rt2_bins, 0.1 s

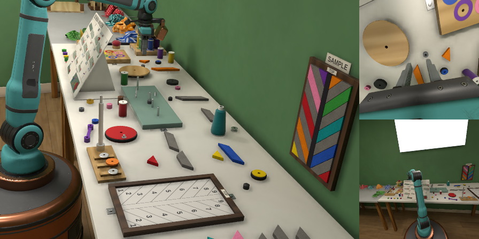R 701 93 93, 0 0 -100, 39 92 0, 37. Base. Camera -451 -1692 690, 57 71 -41, 80 -59 8

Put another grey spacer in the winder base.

0 129 130 125 128 128 129 170 128 128 128
